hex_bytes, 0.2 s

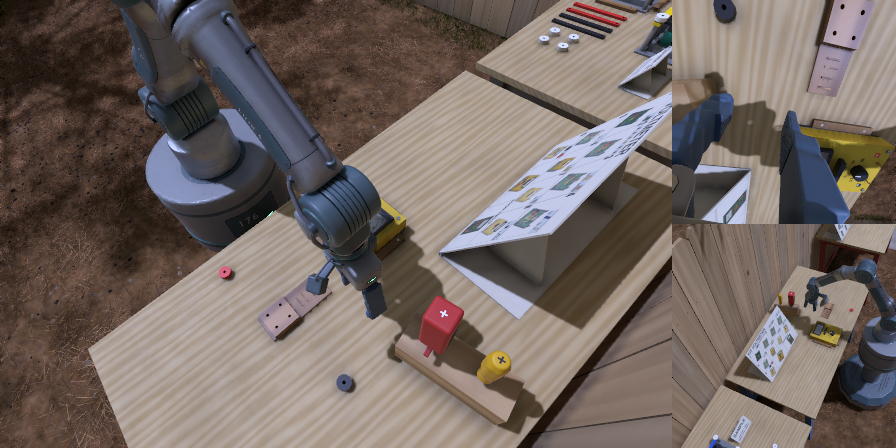R -47 597 264, -3 100 5, -56 -6 82, 61. Base. Camera 697, -11 84 54, 99 13 0

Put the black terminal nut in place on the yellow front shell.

A0063A7EC7C27FD89B865800800800
